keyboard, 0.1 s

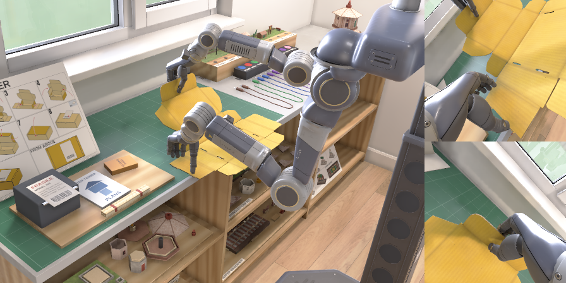R -80 686 1531, 2 100 -1, -87 2 49, 0, tips 15 39 124, 21 53 125, 5 51 125, -12 51 121, -27 53 109. L -29 789 1231, 0 100 0, 42 0 -91, 80, tips 15 1 124, 21 -94 125, 4 -94 125, -12 -94 122, -27 -92 108. Base. Camera 1572, 3 50 86, 100 -6 0

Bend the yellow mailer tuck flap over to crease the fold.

L> f7 w1
